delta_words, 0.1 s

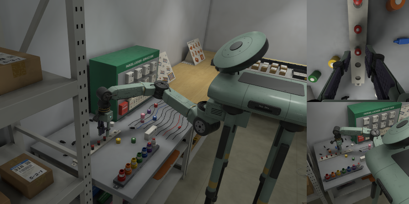R -223 791 1182, 0 100 0, -87 0 49, 31. Base. Camera 857, 3 43 90, 100 -8 0

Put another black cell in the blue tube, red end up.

R down 13 tipaway 0 B500500500
